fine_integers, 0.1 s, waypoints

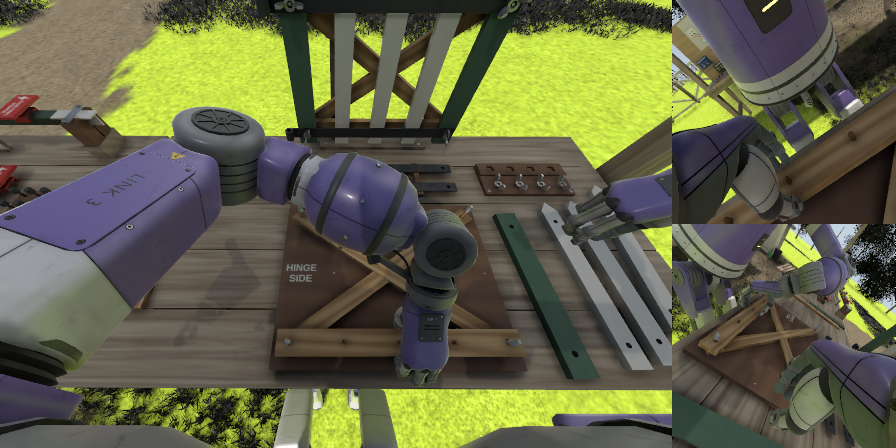R 312 -430 993, 0 0 -100, 3 100 0, 20, tips 15 29 125, 24 64 126, 6 65 126, -10 40 66. L 153 -114 884, -1 0 -100, 100 -2 -1, 44, tips 15 -17 124, 21 -75 125, 4 -76 125, -12 -76 121. Base. Head 0 60. Camera 138 0 1333, 50 0 -87, 0 -100 0
31184,-42992,99267,446,31397,-56,2029,1508,2906,12471,2377,6419,12551,608,6450,12558,-995,4010,6576,15259,-11434,88372,-22347,-21958,140,4388,1544,-1674,12445,2094,-7537,12535,378,-7588,12504,-1241,-7561,12130,0,0,0,16,10517

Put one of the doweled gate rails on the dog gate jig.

31177,-42963,99221,355,31403,-94,1999,1513,2893,12473,2379,6476,12557,606,6456,12555,-993,4009,6585,16877,-8370,93515,-21339,-22952,163,5179,1545,-1316,12446,2094,-7952,12535,379,-7948,12505,-1241,-7968,12128,-1,33,-2,19,10488
